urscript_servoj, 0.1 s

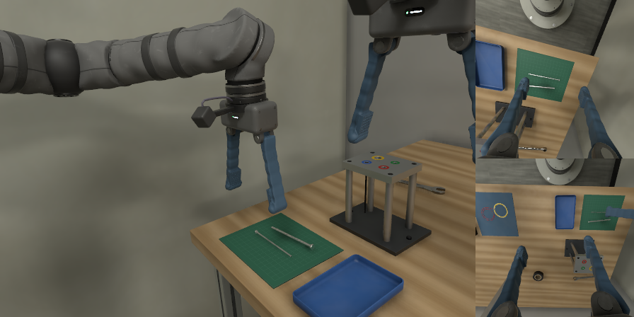R joints 92 34 -84 89 133 -120 98, 573 -165 225, 0 0 -100, 2 100 0, 124. L joints 75 25 -80 90 115 -116 94, 549 84 98, -1 1 -100, 13 99 1, 110. Camera 172 -307 359, 62 70 -34, 72 -69 -10
servoj([1.6120, 0.5916, -1.4712, 1.5606, 2.3160, -2.0921, 1.7038]) # right
rq_move(0) # right
servoj([1.3117, 0.4339, -1.3918, 1.5736, 2.0099, -2.0188, 1.6493]) # left
rq_move(30) # left

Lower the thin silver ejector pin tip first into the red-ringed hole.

servoj([1.6114, 0.5922, -1.4704, 1.5613, 2.3153, -2.0912, 1.7033]) # right
servoj([1.2230, 0.3442, -1.3876, 1.4812, 1.8772, -1.9516, 1.5788]) # left
